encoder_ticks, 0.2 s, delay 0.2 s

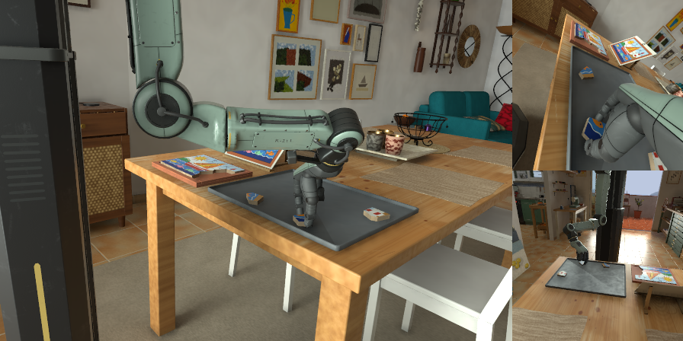R joints 12 -5 95 37 -92 -91, 410 50 25, 0 0 -100, 18 98 0, 25, tips 20 25 148, 20 86 150, 8 52 84, -13 49 75. Torso joints 739. Base. Camera -23 -691 371, 36 89 -27, 93 -36 5
2189,1994,3130,2467,1004,1013,25,20,25,148,20,86,150,8,52,84,-13,49,75,739,0,0,2048

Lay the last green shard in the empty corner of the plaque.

2188,1993,3135,2467,1001,1017,10,20,35,147,21,76,148,8,52,79,-13,50,71,739,0,0,2048
